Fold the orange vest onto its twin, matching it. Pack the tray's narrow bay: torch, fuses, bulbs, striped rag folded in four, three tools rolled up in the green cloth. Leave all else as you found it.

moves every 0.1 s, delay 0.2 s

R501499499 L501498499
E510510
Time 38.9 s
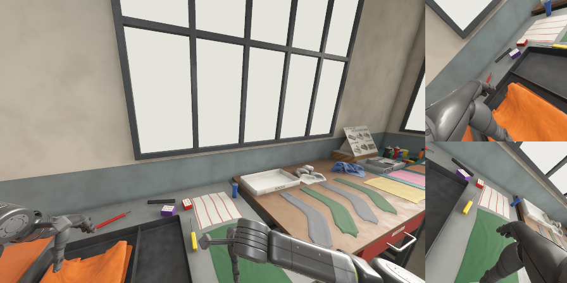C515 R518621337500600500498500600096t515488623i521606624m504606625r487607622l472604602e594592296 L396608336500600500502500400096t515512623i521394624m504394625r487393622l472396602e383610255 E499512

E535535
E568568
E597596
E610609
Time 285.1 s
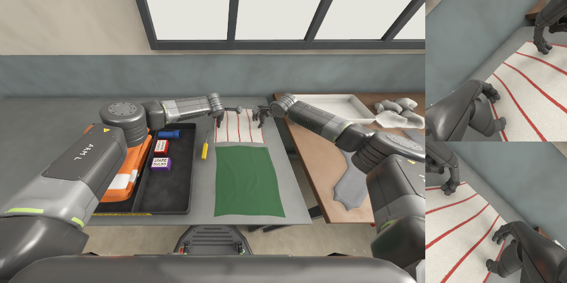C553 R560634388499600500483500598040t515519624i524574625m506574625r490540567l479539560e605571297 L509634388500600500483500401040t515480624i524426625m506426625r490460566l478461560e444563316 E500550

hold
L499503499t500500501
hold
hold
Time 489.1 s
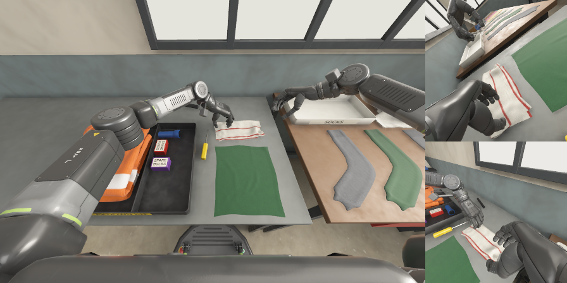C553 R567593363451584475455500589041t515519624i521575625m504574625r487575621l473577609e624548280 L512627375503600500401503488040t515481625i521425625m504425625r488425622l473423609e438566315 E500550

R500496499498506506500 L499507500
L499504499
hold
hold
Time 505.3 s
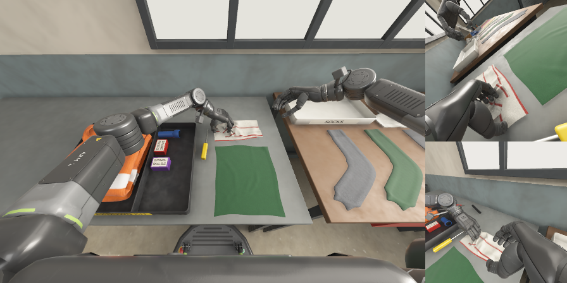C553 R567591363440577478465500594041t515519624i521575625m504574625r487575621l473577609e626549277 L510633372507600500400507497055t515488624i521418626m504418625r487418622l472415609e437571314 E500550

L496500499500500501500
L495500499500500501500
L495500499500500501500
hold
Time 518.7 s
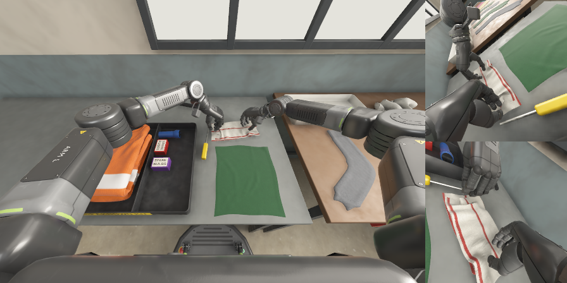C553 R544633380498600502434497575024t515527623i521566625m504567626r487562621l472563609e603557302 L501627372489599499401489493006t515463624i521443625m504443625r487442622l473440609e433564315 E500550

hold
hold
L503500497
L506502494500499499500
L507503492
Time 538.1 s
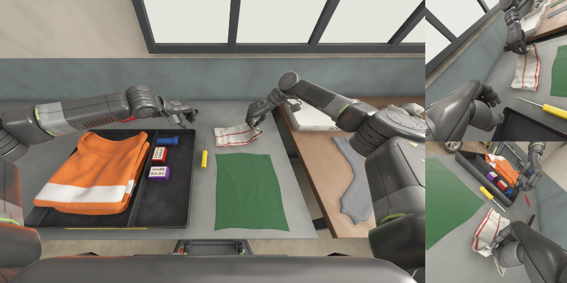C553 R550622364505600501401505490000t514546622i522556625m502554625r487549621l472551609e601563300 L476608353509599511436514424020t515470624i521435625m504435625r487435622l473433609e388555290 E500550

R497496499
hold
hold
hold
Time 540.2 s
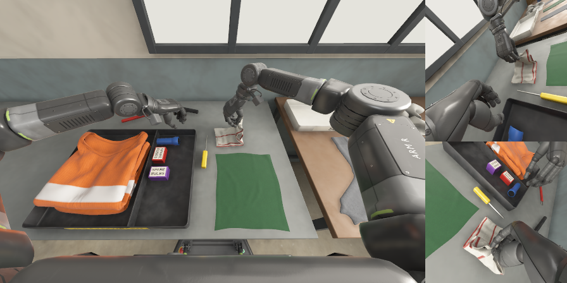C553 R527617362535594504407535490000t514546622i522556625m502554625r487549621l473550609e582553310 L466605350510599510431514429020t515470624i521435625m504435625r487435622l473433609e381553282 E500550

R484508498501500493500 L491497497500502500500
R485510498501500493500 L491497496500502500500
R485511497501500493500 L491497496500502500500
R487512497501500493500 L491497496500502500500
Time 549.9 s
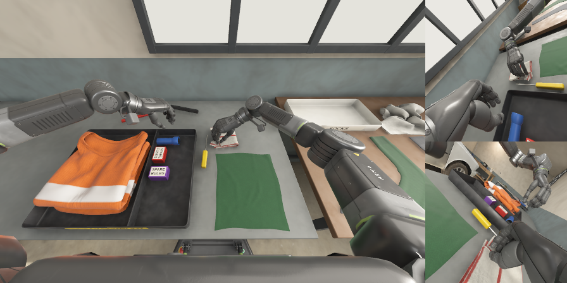C553 R510635351471595490409469471004t515537624i521557625m504556626r487557622l472559609e585582302 L456602347510599509426514434020t515470624i521435625m504435625r487435622l473433609e376553275 E500550

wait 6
R499498498500500502500t500497500i500503501m500503500r500503500l500503500
R497498497500500504500
R496499497499500505500i500502500
R496499497499500504500
R496498497499500504500
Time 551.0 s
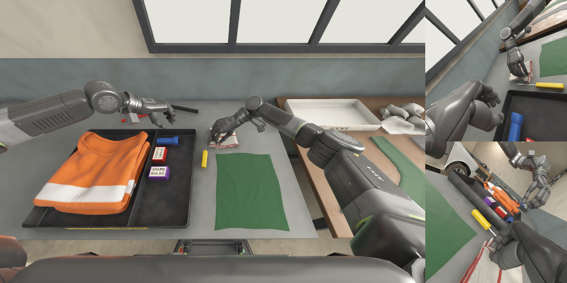C553 R509635350468594490410466471009t515535624i521559626m504559626r487560622l472562609e585583302 L456602347510599509426514434020t515470624i521435625m504435625r487435622l473433609e376553275 E500550

R496499497499500504500
R496499497499500503500
R496499497499500503500
R496498497499500503500
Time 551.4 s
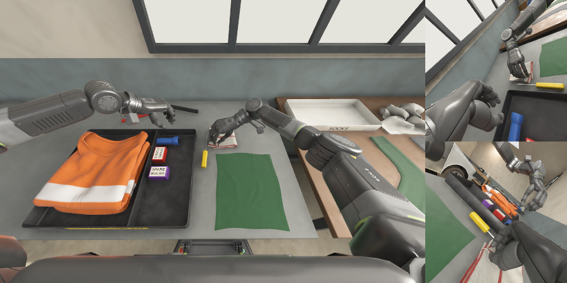C553 R507634350463592489412462471010t515534624i521559625m504559626r487560622l472562609e584585301 L456602347510599509426514434020t515470624i521435625m504435625r487435622l473433609e376553275 E500550

R496499497
R496499497500500502500
R496500496500500502500
R496499496499500503500
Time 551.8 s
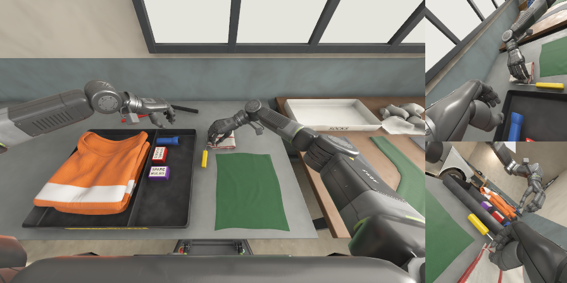C553 R505634349460591487414458472010t515534624i521559625m504559626r487560622l472562609e583586301 L456602347510599509426514434020t515470624i521435625m504435625r487435622l473433609e376553275 E500550

R496499496
R496499497500500502500
R496499497
R497499498500500501500
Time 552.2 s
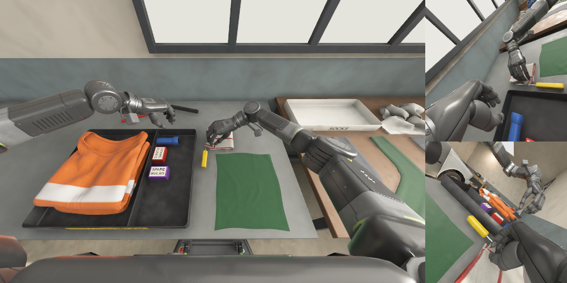C553 R503634347457589487415455472010t515534624i521559625m504559626r487560622l472562609e583587301 L456602347510599509426514434020t515470624i521435625m504435625r487435622l473433609e376553275 E500550

hold
R501499499
hold
hold
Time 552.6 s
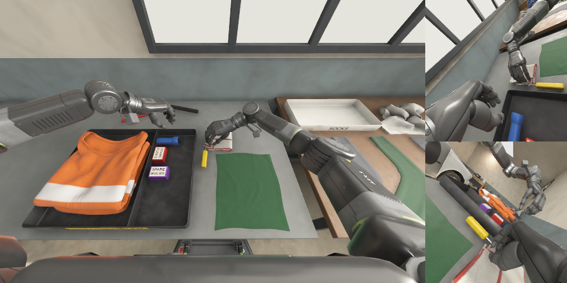C553 R501634347456589487415454472010t515534624i521559625m504559626r487560622l472562609e582588301 L456602347510599509426514434020t515470624i521435625m504435625r487435622l473433609e376553275 E500550

hold
R503499500
R505499500
R509499501
R511499501e504496501
R512499502
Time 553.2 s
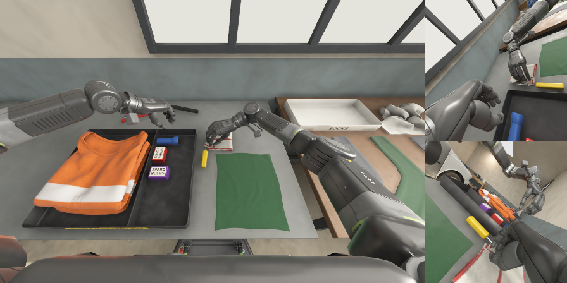C553 R503634347456589487415454472010t515534624i521559625m504559626r487560622l472562609e583588300 L456602347510599509426514434020t515470624i521435625m504435625r487435622l473433609e376553275 E500550

R512499502
R512499502
R512499502
R512499502
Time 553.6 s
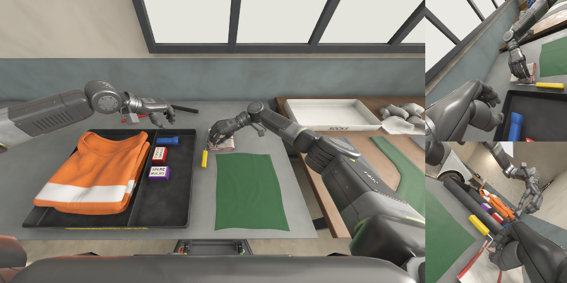C553 R508635349456589487415454472010t515534624i521559625m504559626r487560622l472562609e585587300 L456602347510599509426514434020t515470624i521435625m504435625r487435622l473433609e376553275 E500550

R512499502
R512499502499500500500
R511499502
R512499502
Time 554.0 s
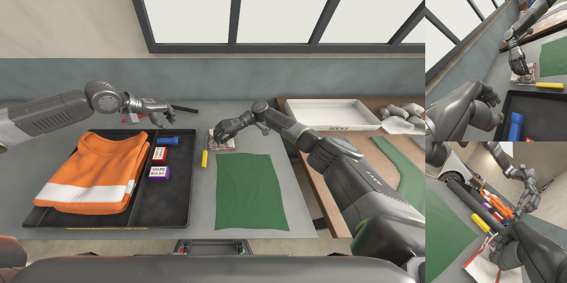C553 R512635350456589487415454472010t515534624i521559625m504559626r487560622l472562609e586586300 L456602347510599509426514434020t515470624i521435625m504435625r487435622l473433609e376553275 E500550

R511499502
R510499501
R507499500
R505499500
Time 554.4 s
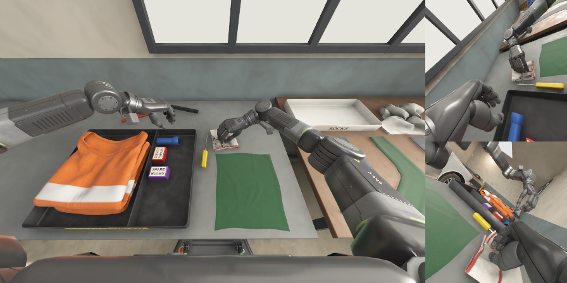C553 R516634351456589486415454473010t515534624i521559625m504559626r487560622l472562609e587586300 L456602347510599509426514434020t515470624i521435625m504435625r487435622l473433609e376553275 E500550

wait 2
R500499499
hold
R500497499500501499500 L502499499t500503500i500498500m500498500r500498500l500498500
R501492499501501498500 L504499499501501500500
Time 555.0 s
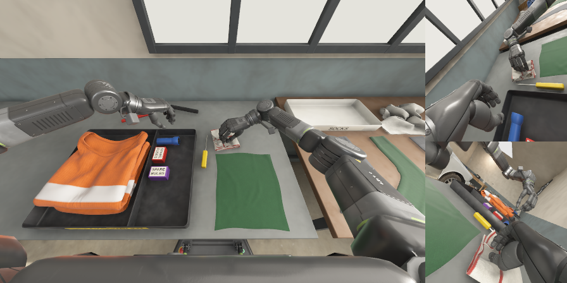C553 R517635351456589486415454473010t515534624i521559625m504559626r487560622l472562609e587586300 L456602347510599509426514434020t515470624i521435625m504435625r487435622l473433609e376553275 E500550

R502486500501502498500 L507499500501502500500r500499500
R503480500501504497500e515488499 L510499500
R506476499501507495500e523484496 L516499501500503500500e508497512
R511474498502510494500e530482491 L524500502500505500500e512497518
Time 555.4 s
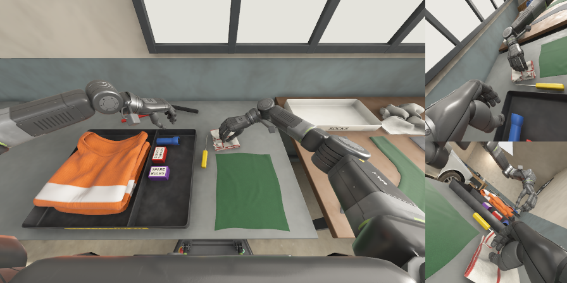C553 R517632351458590487414456474010t515534624i521559625m504559626r487560622l472562609e589585299 L458602347510599510426514435024t515473624i521434625m504434625r487433622l473431609e377553276 E500550

R517477497502513493500 L530501504500505500500
R523481496501515493500 L532503504499504501500
R526485495501516493500 L532504504499504501500
R528488495501516493500 L532505503499504502500
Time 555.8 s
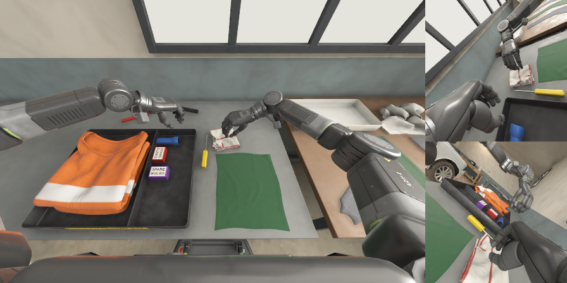C553 R521623351464593494408464484010t515534624i521559625m504559626r487560622l472562609e600578296 L466603349511599509422514439025t515473624i521433625m504434625r487433622l473431609e381552282 E500550

R528489494500515494500 L532506503500504502500
R529489494499516495500 L532506503500504501500
R528490495499516495500e524482479 L532507504499504501500e525500522
R528490495499516495500 L534508504499504501500
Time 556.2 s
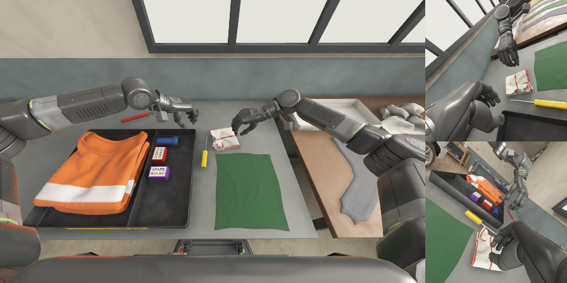C553 R532618350473596502404473505010t515534624i521559625m504559626r487560622l472562609e613572288 L479605350509599507418511443025t515473624i521433625m504434625r487433622l473431609e389553291 E500550

R527489495499515496500 L535509504499504502500
R526490495499514496500 L534511503499504502500
R523490496499513496500 L533512503500504502500
R521490495499513497500 L532513503500503501500
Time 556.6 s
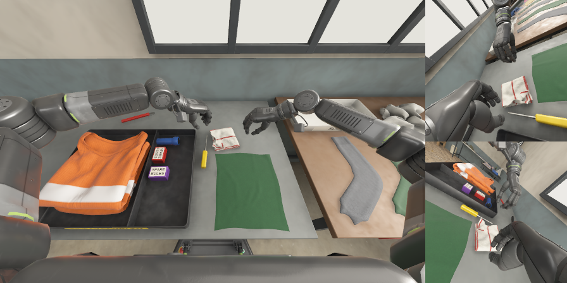C553 R545615348481598506406480529010t515534624i521559625m504559626r487560622l472562609e624564278 L494610353507600504415508448025t515473624i521433625m504434625r487433622l473431609e403555302 E500550

R520490495499513497500 L531514503500503501500
R520491496499512498500 L531515503499503501500e531506513
R517492496499510498500 L528515502499503501500
R514493497500509499500 L524514502500502501500
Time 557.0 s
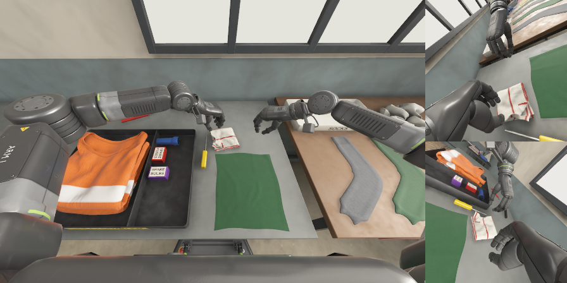C553 R554611347486599507412485546010t515534624i521559625m504559626r487560622l472562609e628561271 L507615354505600503412506452025t515473624i521433625m504434625r487433622l473431609e415558308 E500550

R510495497500507499500 L519511501
R508496498500505499500 L514507501500501501500
R504497498500503499500 L508504500
hold
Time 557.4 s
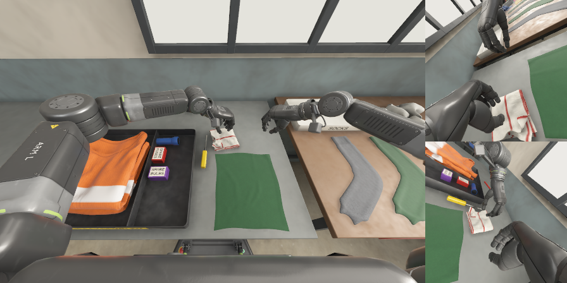C553 R559609346488599508418486555010t515534624i521559625m504559626r487560622l472562609e630559267 L515620355504600502411504454025t515473624i521433625m504434625r487433622l473431609e422560310 E500550

L500500499
hold
hold
hold
hold
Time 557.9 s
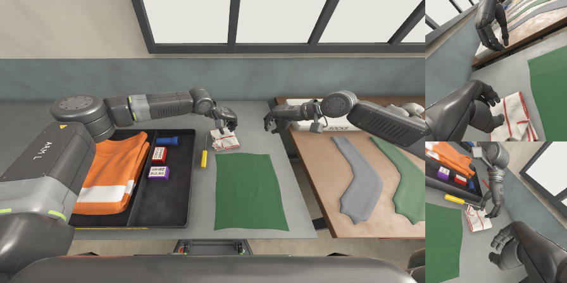C553 R561609346489599509419486557010t515534624i521559625m504559626r487560622l472562609e631558266 L517622355503600502411503455025t515473624i521433625m504434625r487433622l473431609e425561311 E500550

L498498499
R498499499
hold
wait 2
L498499500500497500500
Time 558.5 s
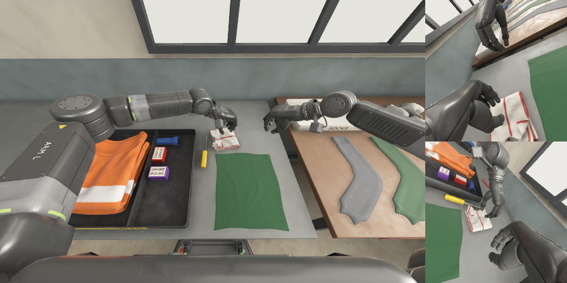C553 R560609346489599509419486557010t515534624i521559625m504559626r487560622l472562609e631559266 L517622355503600502411503455025t515473624i521433625m504434625r487433622l473431609e425561311 E500550

L498499500500494500500
L498500499500491501500
L498500499499488501500
L497501499499487501500
L497501499499486501500
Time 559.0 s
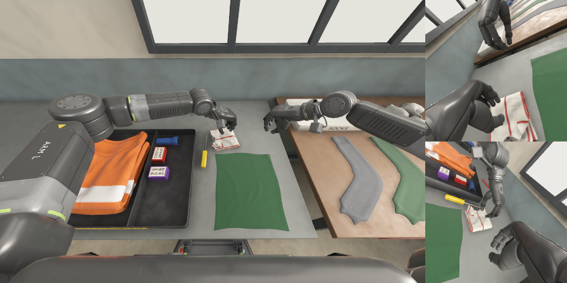C553 R560609346489599508419486557010t515534624i521559625m504559626r487560622l472562609e631559266 L517622356502600502414503449025t515473624i521433625m504434625r487433622l473431609e424560311 E500550

L497503499499486502500e506496502
L497504499499486502500
L497506499499486501500
L497508499498487501500
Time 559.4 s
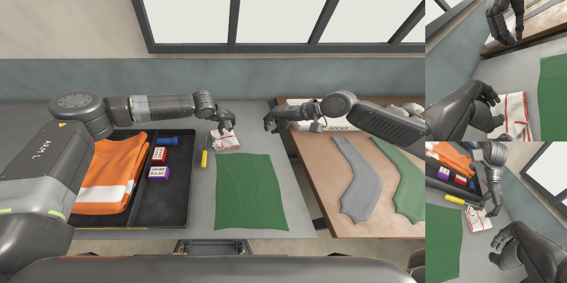C553 R560609346489599509419486557010t515534624i521559625m504559626r487560622l472562609e631559266 L516623356500600500425500434025t515473624i521433625m504434625r487433622l473431609e425559311 E500550

L497511498498489501500
L497513498499492501500
L497515497
L497514497
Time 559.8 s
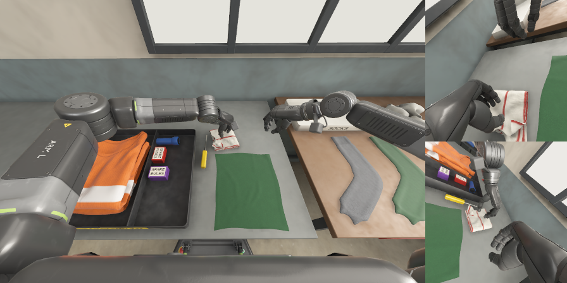C553 R561609346489599509419486557010t515534624i521559625m504559626r487560622l472562609e631559266 L515626355499600498438497421025t515473624i521433625m504434625r487433622l473431609e427560311 E500550

L498511498
L498509498
hold
hold
